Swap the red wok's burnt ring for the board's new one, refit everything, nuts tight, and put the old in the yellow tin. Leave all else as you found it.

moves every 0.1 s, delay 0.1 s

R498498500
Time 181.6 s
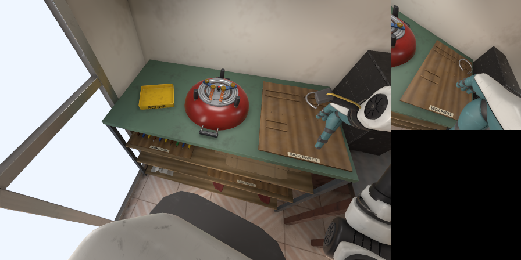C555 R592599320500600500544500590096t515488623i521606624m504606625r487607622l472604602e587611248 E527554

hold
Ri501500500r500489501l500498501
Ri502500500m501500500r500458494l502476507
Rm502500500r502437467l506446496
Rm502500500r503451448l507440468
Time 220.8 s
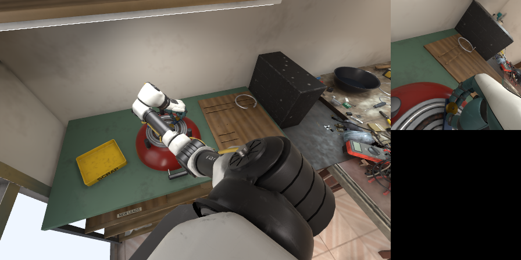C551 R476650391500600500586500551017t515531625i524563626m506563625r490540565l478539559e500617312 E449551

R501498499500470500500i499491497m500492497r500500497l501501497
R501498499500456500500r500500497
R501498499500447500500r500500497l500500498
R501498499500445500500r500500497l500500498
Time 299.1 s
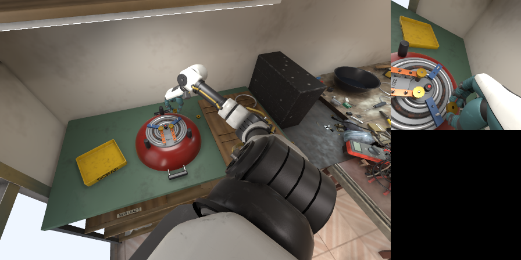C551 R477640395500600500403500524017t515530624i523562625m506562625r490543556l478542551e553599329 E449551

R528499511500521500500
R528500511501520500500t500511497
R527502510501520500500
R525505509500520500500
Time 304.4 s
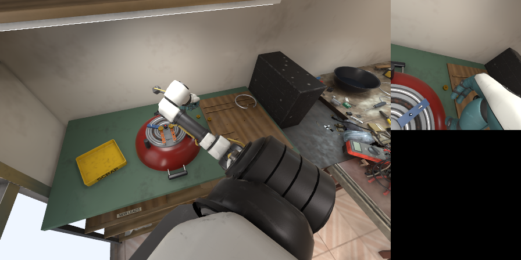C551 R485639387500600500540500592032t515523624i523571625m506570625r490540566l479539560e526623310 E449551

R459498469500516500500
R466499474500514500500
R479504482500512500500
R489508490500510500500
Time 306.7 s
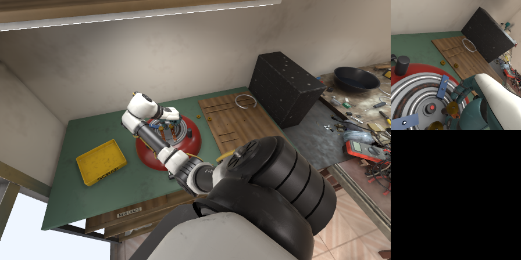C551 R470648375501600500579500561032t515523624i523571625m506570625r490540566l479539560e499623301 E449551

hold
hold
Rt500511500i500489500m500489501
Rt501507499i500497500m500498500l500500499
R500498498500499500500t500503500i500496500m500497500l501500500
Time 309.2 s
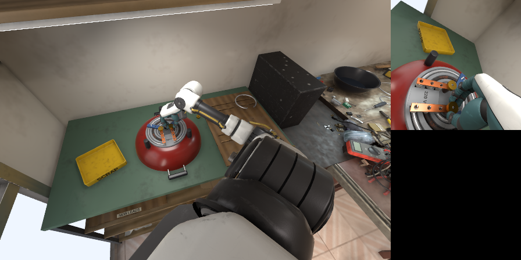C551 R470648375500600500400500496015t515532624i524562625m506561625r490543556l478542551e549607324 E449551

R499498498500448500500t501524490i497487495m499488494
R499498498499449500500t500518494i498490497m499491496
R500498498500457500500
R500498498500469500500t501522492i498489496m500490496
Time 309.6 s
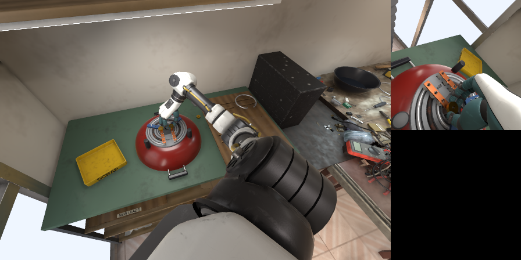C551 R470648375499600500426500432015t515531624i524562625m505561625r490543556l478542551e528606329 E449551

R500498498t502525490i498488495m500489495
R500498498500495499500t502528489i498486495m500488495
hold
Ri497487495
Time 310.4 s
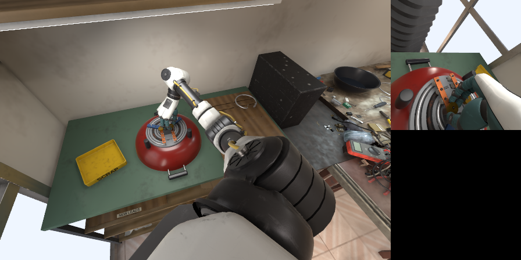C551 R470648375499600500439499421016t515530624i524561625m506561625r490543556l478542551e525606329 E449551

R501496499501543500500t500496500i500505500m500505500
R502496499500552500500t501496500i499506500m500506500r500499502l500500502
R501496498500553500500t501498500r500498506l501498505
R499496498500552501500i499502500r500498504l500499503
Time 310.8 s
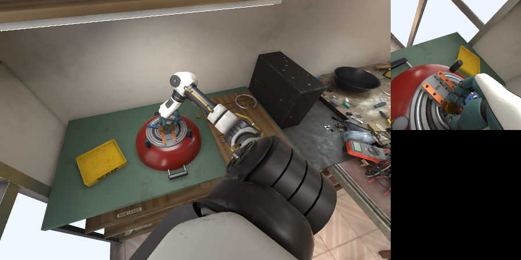C551 R471647375500600501409501458025t515526624i525566625m506566625r490543556l478542552e541607327 E449551

R498496498500550501500m501501500r500497504l501498505
R498497499501549501500r500498504
R498498499501549500500
R499499499501551500500l500500502
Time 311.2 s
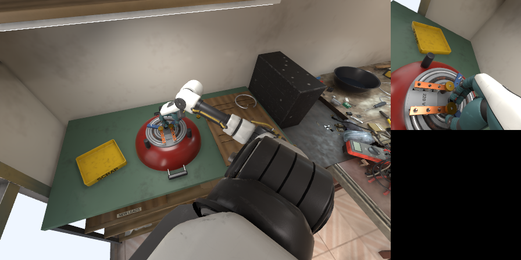C551 R470646375500600500406500535028t515525624i524568625m506568625r490539563l479539558e554611317 E449551

R499499499500554500500r500501502
R500499499500556500500
R499500500500556499500
R499501500500556498500
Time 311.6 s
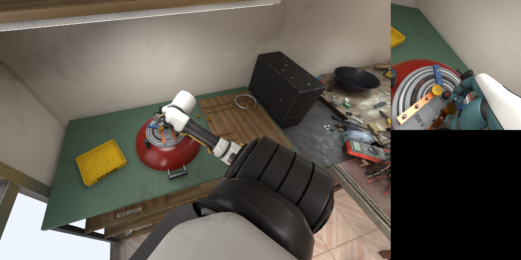C551 R470646375499600500455500589028t515525624i524568625m507568625r490540566l478539559e536626302 E449551

R499501499500556498500
R499502498500556499500
R500502498500557499500
R500501498500554498500
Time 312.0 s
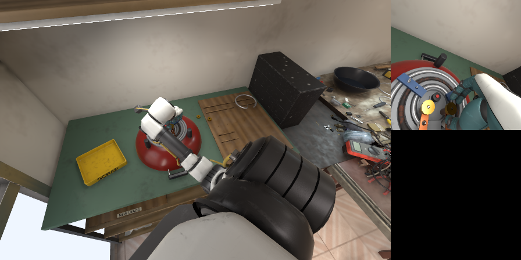C551 R471647375499600500531501595028t515525624i524568625m507568625r490540566l478539560e511628297 E449551

R499500499500546498500
R499500499500534499500
R500499498500519499500
hold
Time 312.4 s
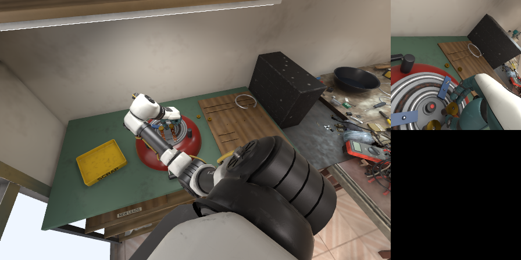C551 R471648375500600500578500563028t515525624i524568625m507568625r490540566l478539560e500623300 E449551

hold
hold
Rt500502500i500498500m500498500
R499499499500499500500t500505500i500495500m500495500
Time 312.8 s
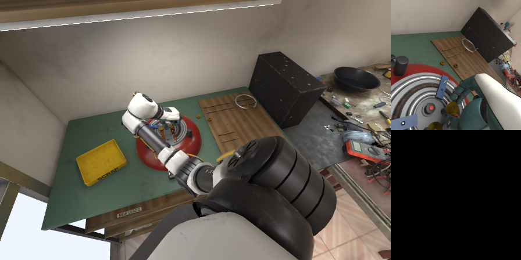C551 R471648375501600500579500561028t515525624i524568625m507568625r490540566l478539560e499623300 E449551

hold
R500499499500499500500t500504500i500495500m500495500
R501498499500498500500t500499500i500495500m500495500
R501498499500497500500t500506498i499498499m500498499
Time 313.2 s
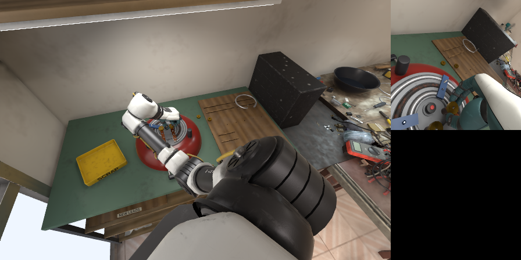C551 R471648375501600500579500562020t515529625i524563626m507563625r490540566l478539560e499623300 E449551

R500498498500492500500t501513496i499496498m499497498r500500497l501500497
R500498498500485500500t501519494i499494497m499495497
R500498499500470500500t501517495r500500497
R501498499500456501500i499492498m500494498r500500497l501500498
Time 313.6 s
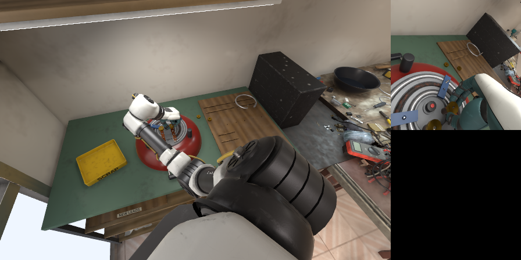C551 R471648375501600499568500573017t516531624i524563625m506562625r490540563l479539557e504626298 E449551

R501498499500448501500l500500498
R501498499500445500500r500500497l500500498
R500498499501445500500r500500497l500500498
R500498499501445500500
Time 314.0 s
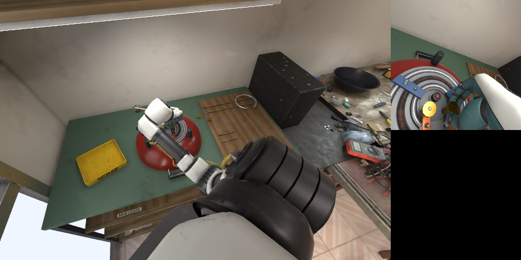C551 R471648375501600500502500600016t516531624i524563625m506562625r490540560l479540555e524629298 E449551

R500498499500445501500r500501498l500501498
R499498499499445501500
R499498499499446500500
R499498499499447500500t500515495i499491497r499501499l500501499
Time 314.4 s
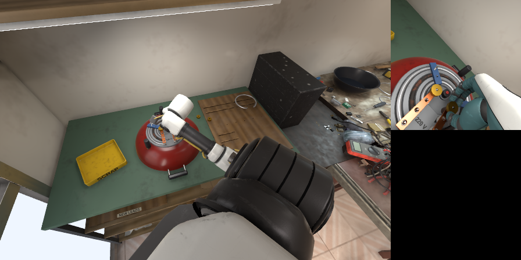C551 R470648375501600501432500573016t516531624i524563625m506562625r490541557l479540552e549618310 E449551

R499498499499450501500
R499498499499452501500
R500498499499452501500r500502499l500501499
R500498499500451500500
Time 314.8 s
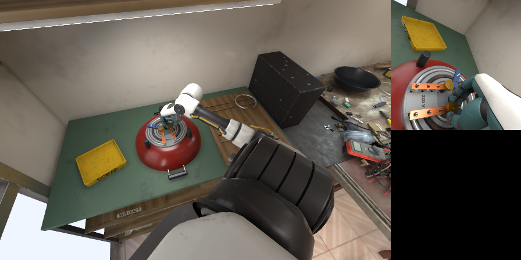C551 R470648375501600500401501513016t515531624i524563625m506562625r490541557l478541552e552607322 E449551

R500498499500450500500
R499498499500447500500
R499498498499450500500
R499498498500457500500
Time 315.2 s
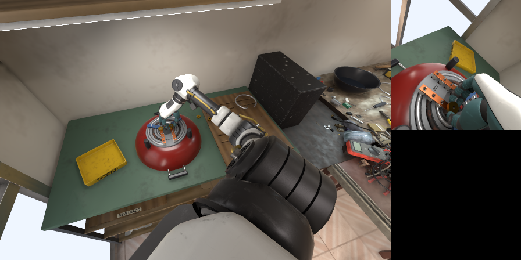C551 R470648375500600501416500445016t515531624i524563625m506562625r490543556l478542551e533607328 E449551

R500498498500469500500
R500497497500484500500
hold
hold
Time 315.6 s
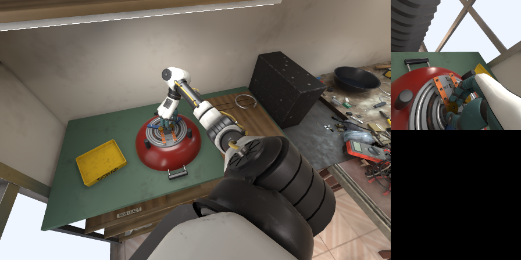C551 R470648375499600500442499419016t515530624i524562625m506561625r490543556l478542551e523606329 E449551

R500497498501504499500t500513496i498494498m500496498
R500496498501511499500t500505499i499498499m500498499
R500496499501528499500t500499500i500501500m500501500
R500495499501545500500t500497500i501503500m500503500
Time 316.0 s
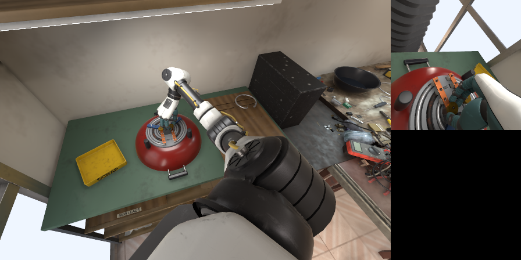C551 R470647375500600500434500425018t515529624i524562625m506562625r490543556l478542551e529607329 E449551

R501495498500553500500t501497500i501504500m500504500
R501496498500553501500
R500497498501550501500t500499500
R499497499501548501500i500501500m500502500r500499504l501498502
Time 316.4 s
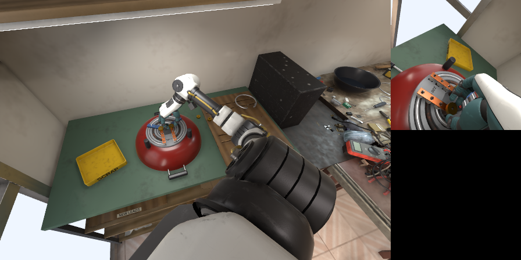C551 R470646375501600500401501486025t515526624i525566625m506565625r490543556l478542551e551606324 E449551

R498497499501547501500i499501500m500502500l500499502
R498498499500549500500m500502500r500498506l500499504
R499499498500551500500r500500504l500499503
R499499499501554500500i500501500r500501503l501498504
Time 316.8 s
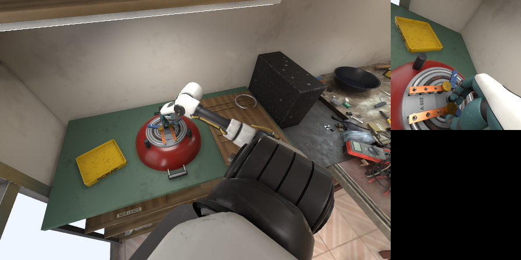C551 R470646375500600500414500550027t515526624i524567625m506568625r490541561l478541554e552614314 E449551

R499499500501556500500r500500502l501499503
R499499500500557499500r500500502l501499504
R500501499500557499500l500500502
R499502498500556498500r500499501
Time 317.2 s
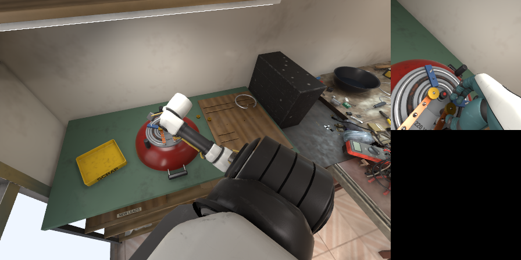C551 R470646375499600500473500596027t515526624i524568625m506568625r490542564l479539559e529628300 E449551

R499502498500556498500
R499501499500557499500r500499501
R500501499500554499500
R500500499500546499500
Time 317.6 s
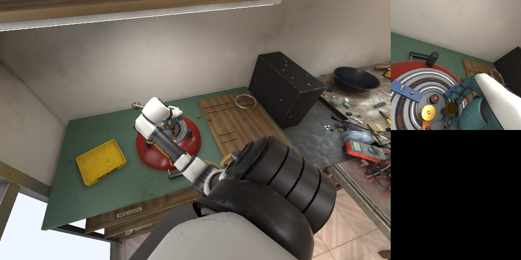C551 R471647376499600500549501587027t515526624i524568625m506568625r490541566l478539559e506627298 E449551

R499500498500534499500
R500499498500519499500
hold
hold
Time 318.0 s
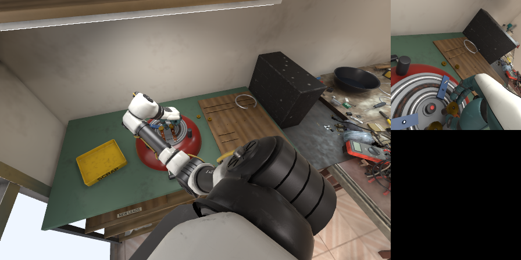C551 R471648375500600500579500561027t515526624i524568625m506568625r490540566l478539559e500623300 E449551

hold
Rt500501500m500499500
Rt500504501i500491501m500496501
R499499499500499500500
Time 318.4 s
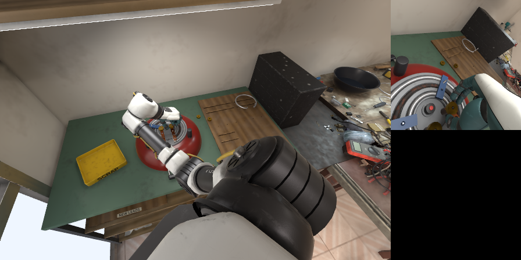C551 R471648375500600500579500561026t515526624i524568625m506567625r490540566l478539559e499623300 E449551

Rt500505500i500495500m500495500
R500498498500498500500t500502499i500497499
R501498498500497500500t501508498i499495499m500497499r500500499
R500498498500492500500t501514496i498491498m500495498r500500497l501500498
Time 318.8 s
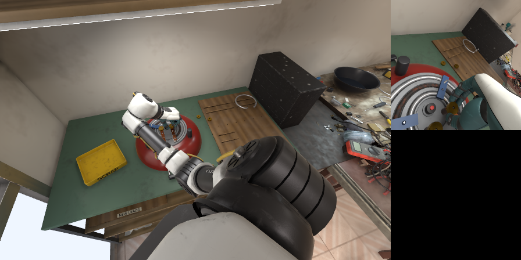C551 R471648375500600500578500562019t515528625i524562626m506563626r490540566l478539559e500623300 E449551

R500498499500485500500
R500498499500470500500m500495498r500500497l501501497
R501498498500455500500i499491497r500500497
R501498498500447500500r500500497l501500498
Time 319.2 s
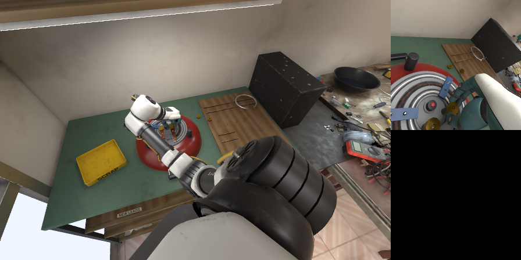C551 R471648375500600500556500583017t515530624i524561626m506562625r490540562l479540556e508627297 E449551

R501498499500445500500t501514496r500500497l500500498
R500498499500446500500t501516496i498490497m500494498l500500498
R500498499500445500500t501518494m500493497r500501497l500500498
R500498499500445501500t501519494i498489496l500501498
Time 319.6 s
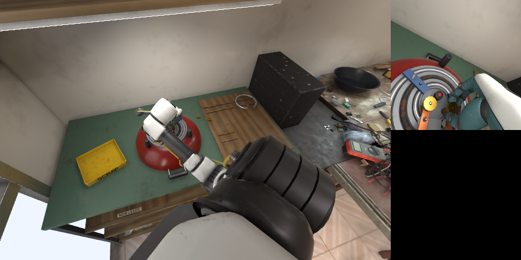C551 R470648375501600500483500599017t516530625i524561626m506562625r490540559l479540554e531628300 E449551

R500498499500446501500
R500498498500446501500r499501499l500501499
R500498498499448500500
R500498499499449500500
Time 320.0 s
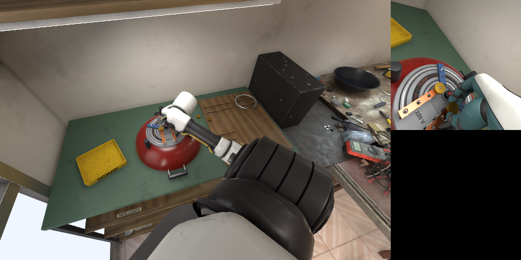C551 R470648375501600501420500560016t515531624i525561626m507563625r490542557l478541552e552614314 E449551

R500498499499452500500t502517495m499492497r500501499l500501499
R500498499499453501500
R500498500499452501500
R500498500499449500500t503516495i498491497m500493497
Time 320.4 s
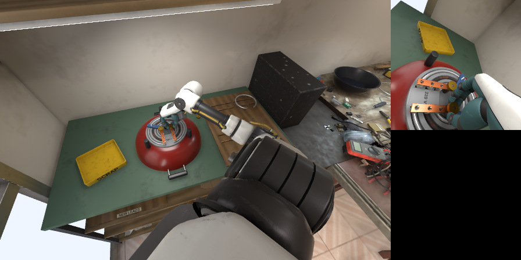C551 R470648375501600501400501497016t514531624i525560626m506563625r490543556l478542551e549607324 E449551

R500498500500446500500t503517495i497490497m500492497
R500498499500449500500
R500498499500457500500
R500498498500469500500m500493497
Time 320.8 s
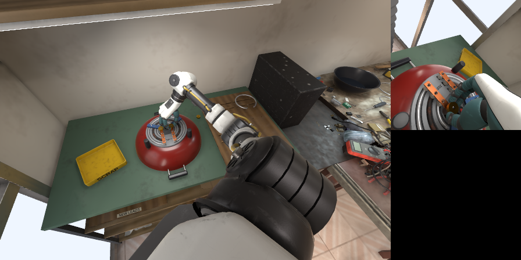C551 R470647375499600500426500432016t516530624i524561626m506562625r490543556l478542551e528606329 E449551

R500498498500484500500
hold
Rt500518494
hold
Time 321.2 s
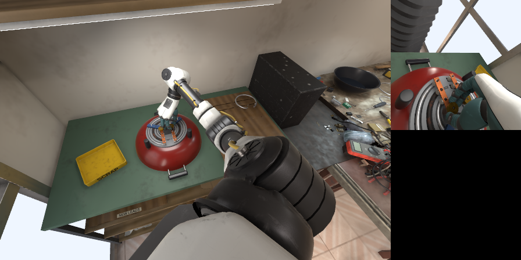C551 R470647375499600500442499419016t516530625i523561626m506562625r490543556l478542551e523606330 E449551

Rt500515496i499492497m500495498
R499497499500504499500t501506499i500497499m500498499
R500497499500510500500t501499500i500501500m500501500
R500496499501526500500t501497500i499503500m500503500
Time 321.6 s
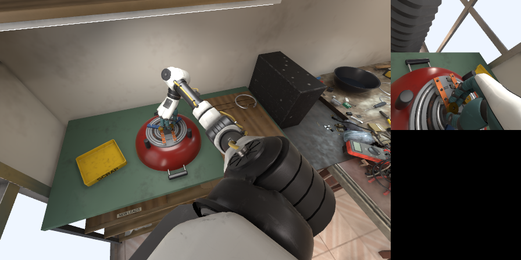C551 R470647375500600500439500421018t515529625i524561626m506562625r490543556l478542551e525606330 E449551

R501496499501543500500t501496500i499505500m500505500
R501496498500551500500t500496499i500508499m500506500r500498503l500500502
R501496498500552501500t499498499i500507499m500503500r500498506l501498505
R500496498500549501500t499500500i500503500r500498506l501497505
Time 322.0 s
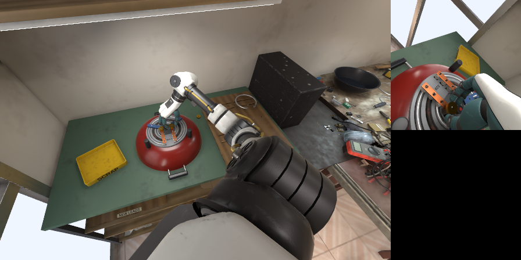C551 R471647375501600500409501459027t516525625i523567626m506567625r490542557l478542551e541607327 E449551

R499496498500548501500i500499500r500500502l501498504
R498497498500548500500r500500502l500500503
R498498499501549500500r500500502l500500502
R499499499501551500500l500500502
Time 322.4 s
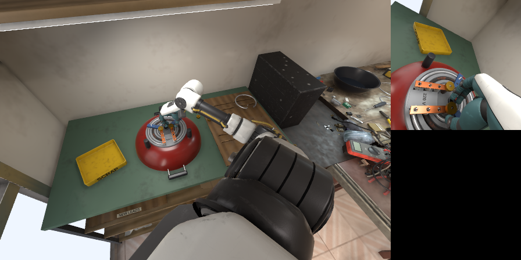C551 R470646375500600500406501534029t515525625i523569625m506568625r490540563l478540558e554610317 E449551

R499499499500553500500r500500502
R499499500500555500500r500500502
R499500500500556499500r500500502
R499502499500557499500
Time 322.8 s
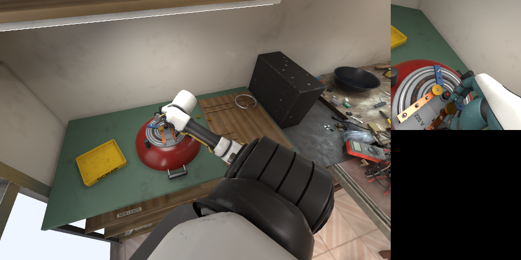C551 R470645375499600500453500588028t515525625i524569625m506568625r490540565l478539559e536625303 E449551

R499502498500557499500
R499502498499557498500
R499501499499556498500
R499501499499554499500
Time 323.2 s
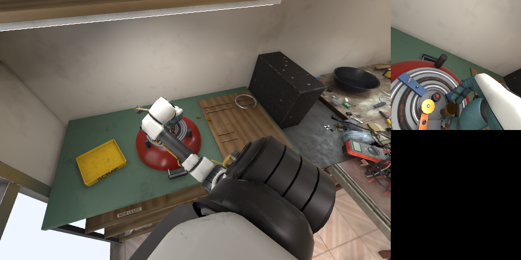C551 R471646375499600500529500596028t515525625i524569625m506568625r490540566l478539559e511628297 E449551

R499501498500547499500
R499501498500536499500
R500500498500520499500
hold
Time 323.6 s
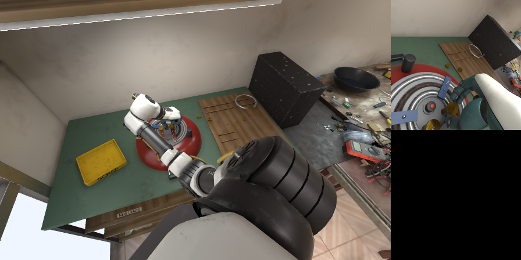C551 R471647375500600500578500563028t515525625i524569625m506568625r490540566l478539559e500623300 E449551

hold
hold
Rt500502500m500499500
Rt500506500i500496500m500496500
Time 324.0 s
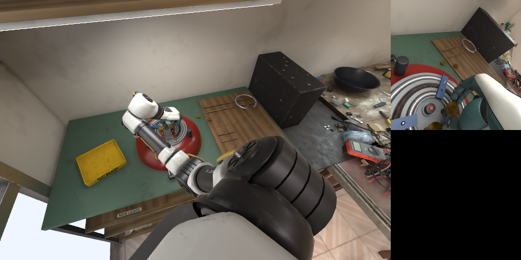C551 R471647375500600500579500561028t515525625i524569625m506568625r490540566l478539559e499623300 E449551

Rm500496500
Rt500505500i500496500m500495500
R500498499500499500500t500500499i500496500m500495500
R500498499500498500500i500496500m500500501
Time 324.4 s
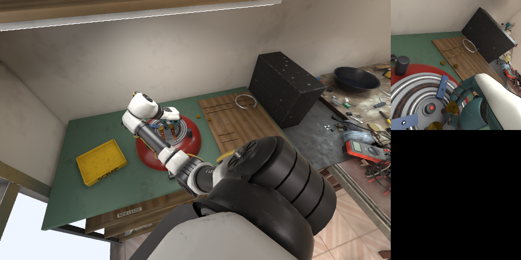C551 R471648375500600500579500561020t515529625i524565625m506564625r490540566l478539559e499623300 E449551

R500498499500497500500t500505499i500499500m500499500
R500498498500492500500t501513497i499498499m500496498r500500498l501500499
R500499498500485500500t501518495i499495498m500493496r500500497l501500497
R501499499500470500500t501513496i499496498m500494497r500500497
